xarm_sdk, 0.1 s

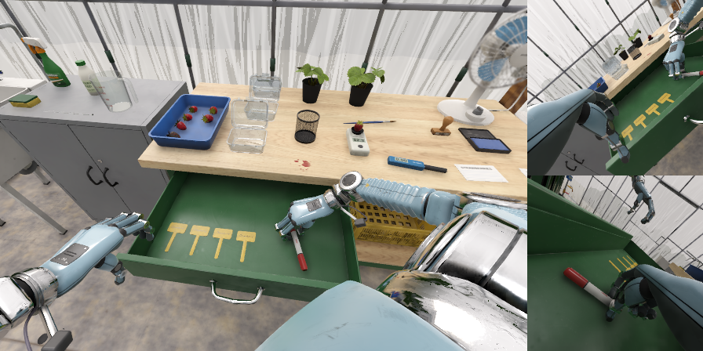R 331 -357 16, 0 1 -100, 47 88 1, 27, tips 16 67 127, 26 110 127, 7 111 128, -9 63 72, -21 60 63. L 437 47 203, 5 -7 -100, -61 79 -9, 80, tips 16 -41 127, 24 -137 127, 6 -137 127, -11 -138 122, -27 -141 106. Camera 95 -49 671, 56 -42 -71, -60 -80 0
right.set_servo_cartesian([331.1, -357.0, 15.9, 179.7, -0.4, 152.2])
right.set_gripper_position(212)
right.move_thumb(15.9, 66.9, 126.8)
right.move_index(26.1, 110.2, 127.2)
right.move_middle(6.5, 110.6, 127.5)
right.move_ring(-9.3, 62.9, 71.8)
right.move_little(-20.5, 60.4, 62.6)
left.set_servo_cartesian([437.1, 47.3, 203.3, -174.9, -0.1, -142.0])
left.set_gripper_position(628)
left.move_thumb(16.3, -40.5, 127.3)
left.move_index(24.5, -136.9, 127.3)
left.move_middle(6.1, -136.8, 127.3)
left.move_ring(-11.4, -138.0, 122.4)
left.move_little(-27.5, -140.7, 106.1)

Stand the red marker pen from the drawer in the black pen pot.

right.set_servo_cartesian([330.9, -357.2, 16.1, 179.8, -0.3, 152.2])
right.set_gripper_position(144)
right.move_thumb(15.9, 72.5, 126.9)
right.move_index(26.1, 105.2, 127.2)
right.move_middle(6.5, 105.6, 127.5)
right.move_ring(-9.5, 62.9, 71.7)
right.move_little(-19.7, 60.5, 62.7)
left.set_servo_cartesian([437.1, 47.2, 203.3, -174.9, -0.1, -142.0])
left.set_gripper_position(625)
left.move_thumb(16.2, -41.0, 127.5)
left.move_index(24.3, -136.3, 127.4)
left.move_middle(6.1, -137.1, 127.3)
left.move_ring(-11.4, -138.2, 122.4)
left.move_little(-27.6, -141.3, 105.8)
